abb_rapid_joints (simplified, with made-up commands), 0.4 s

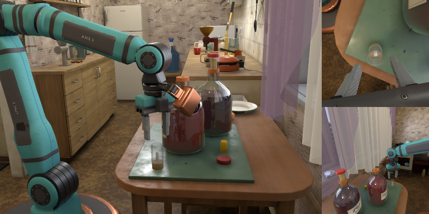R joints 1 -18 125 0 72 37, 463 -4 124, 0 0 -100, 61 79 0, 56. Camera 762 -828 442, -31 91 -26, 95 32 -3
MoveAbsJ [0.7,-17.5,125.1,0.2,72.4,37.0], v10, fine, tool0;
g_MoveTo 55.9;

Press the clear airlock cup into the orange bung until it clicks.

MoveAbsJ [0.7,-17.2,126.5,0.1,70.6,37.0], v20, fine, tool0;
